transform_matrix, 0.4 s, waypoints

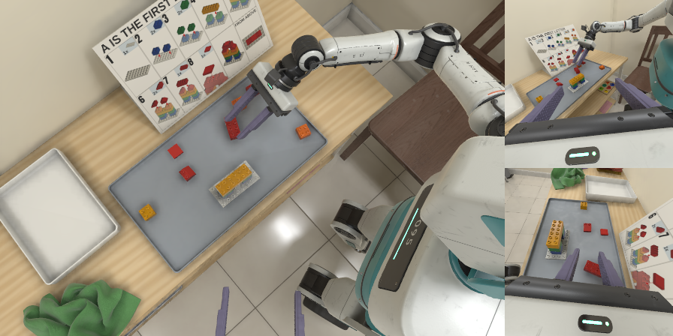R 556 -98 95, 33 68 -66, 90 -44 0, 46. L 303 221 243, 41 -82 -41, -89 -46 2, 128. Camera 357 168 1029, 11 -20 -97, -86 -50 0
right matrix: 0.292 0.897 0.331 0.556 0.589 -0.442 0.677 -0.098 0.754 -0.002 -0.657 0.095; gripper: 0.046
left matrix: 0.205 -0.890 0.408 0.303 -0.351 -0.456 -0.818 0.221 0.914 0.024 -0.406 0.243; gripper: 0.128

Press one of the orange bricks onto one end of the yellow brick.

right matrix: 0.317 0.869 0.379 0.597 0.558 -0.494 0.667 -0.178 0.767 0.000 -0.642 0.064
left matrix: 0.205 -0.890 0.408 0.303 -0.351 -0.456 -0.818 0.221 0.913 0.024 -0.406 0.243
